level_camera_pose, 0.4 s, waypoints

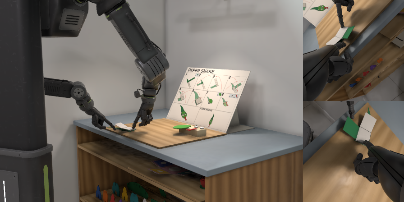R -24 350 1562, 24 90 -35, -52 43 74, 0, tips 22 70 73, 23 127 71, 5 34 54, -8 31 49, -20 31 46. L -242 370 1579, -12 99 -8, -85 -14 -51, 0, tips 22 -70 73, 22 -121 81, 4 -34 53, -8 -32 49, -20 -31 45. Base. Camera 381, 0 15 99, 100 1 0
R494587640524590465448543574000t500500500i500500500m500500500r500500500l500500500 L439592645488599492415486449000t500500500i500500500m500500500r500500500l500500500 B500500500

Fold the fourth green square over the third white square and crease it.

R494589640527588462449547572000i499493510 L441593644488599492415486450000i500499500
